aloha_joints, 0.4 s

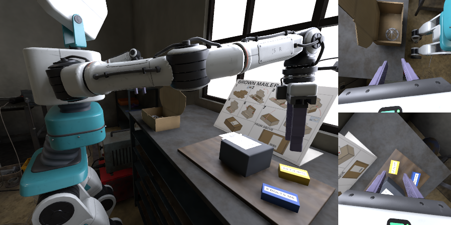R joints 99 48 -86 38 79 -97 46, 572 -558 128, 6 -11 -99, -84 -54 1, 62. L joints 96 67 -75 106 112 -97 -35, 414 266 161, 0 -31 -95, -98 -18 6, 50. Torso joints 342. Base. Camera 68 -731 324, 48 83 -28, 87 -49 1
[1.676, 1.166, -1.306, 1.858, 1.957, -1.688, -0.607, 0.39, 1.736, 0.833, -1.493, 0.657, 1.382, -1.696, 0.805, 0.49, 0.342, 0.000, 0.000, 0.000]

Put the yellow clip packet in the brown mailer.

[1.675, 1.168, -1.306, 1.857, 1.958, -1.688, -0.610, 0.39, 1.620, 0.801, -1.469, 0.554, 1.368, -1.580, 0.789, 0.49, 0.342, 0.000, 0.000, 0.000]
